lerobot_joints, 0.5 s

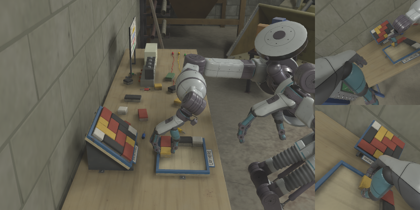R joints 134 -5 -92 83 60 -90 93, 734 324 46, 1 0 -100, 100 -6 1, 42, tips 22 26 153, 30 88 155, 6 89 154. L joints -34 73 118 114 99 -98 9, 414 624 290, 0 0 -100, -100 0 0, 119, tips 21 14 152, 30 -130 154, 6 -130 154. Torso joints 271. Base. Camera 792 1681 914, -1 -90 -43, -100 1 0
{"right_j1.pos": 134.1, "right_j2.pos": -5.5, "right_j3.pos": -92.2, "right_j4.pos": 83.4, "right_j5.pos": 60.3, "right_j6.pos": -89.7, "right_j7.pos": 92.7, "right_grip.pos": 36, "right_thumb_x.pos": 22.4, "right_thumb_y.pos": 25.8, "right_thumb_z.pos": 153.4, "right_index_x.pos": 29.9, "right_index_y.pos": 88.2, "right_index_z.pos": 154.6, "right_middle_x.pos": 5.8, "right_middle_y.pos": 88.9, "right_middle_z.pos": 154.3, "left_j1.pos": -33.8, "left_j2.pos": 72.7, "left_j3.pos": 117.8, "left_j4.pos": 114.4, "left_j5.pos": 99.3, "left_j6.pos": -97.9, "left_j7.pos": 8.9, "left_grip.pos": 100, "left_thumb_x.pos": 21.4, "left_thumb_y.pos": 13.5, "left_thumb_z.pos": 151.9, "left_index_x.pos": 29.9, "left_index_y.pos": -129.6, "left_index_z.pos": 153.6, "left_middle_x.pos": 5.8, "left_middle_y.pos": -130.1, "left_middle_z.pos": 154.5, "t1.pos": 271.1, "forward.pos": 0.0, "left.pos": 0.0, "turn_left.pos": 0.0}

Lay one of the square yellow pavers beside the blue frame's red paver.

{"right_j1.pos": 134.6, "right_j2.pos": -5.4, "right_j3.pos": -91.5, "right_j4.pos": 83.3, "right_j5.pos": 60.8, "right_j6.pos": -90.2, "right_j7.pos": 92.2, "right_grip.pos": 38, "right_thumb_x.pos": 22.3, "right_thumb_y.pos": 23.6, "right_thumb_z.pos": 153.5, "right_index_x.pos": 29.7, "right_index_y.pos": 90.5, "right_index_z.pos": 154.8, "right_middle_x.pos": 5.7, "right_middle_y.pos": 90.9, "right_middle_z.pos": 154.4, "left_j1.pos": -33.8, "left_j2.pos": 72.7, "left_j3.pos": 117.8, "left_j4.pos": 114.4, "left_j5.pos": 99.3, "left_j6.pos": -97.9, "left_j7.pos": 8.9, "left_grip.pos": 100, "left_thumb_x.pos": 21.4, "left_thumb_y.pos": 13.5, "left_thumb_z.pos": 151.9, "left_index_x.pos": 29.9, "left_index_y.pos": -129.6, "left_index_z.pos": 153.6, "left_middle_x.pos": 5.7, "left_middle_y.pos": -130.1, "left_middle_z.pos": 154.5, "t1.pos": 271.1, "forward.pos": 0.0, "left.pos": 0.1, "turn_left.pos": 0.0}
